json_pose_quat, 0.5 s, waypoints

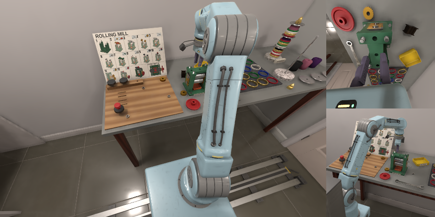R 578 -167 190, -1 0 -100, 98 19 -1, 27. Base. Camera 14 166 557, 61 -16 -78, -25 -97 0
{"arm": {"position": [0.578, -0.167, 0.190], "rotation": [0.002, -0.638, -0.770, 0.002], "gripper": 0.027}, "base": [0.000, 0.000, 0.000]}

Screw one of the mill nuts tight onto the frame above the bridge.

{"arm": {"position": [0.544, -0.079, 0.186], "rotation": [0.005, -0.231, -0.973, 0.002]}}
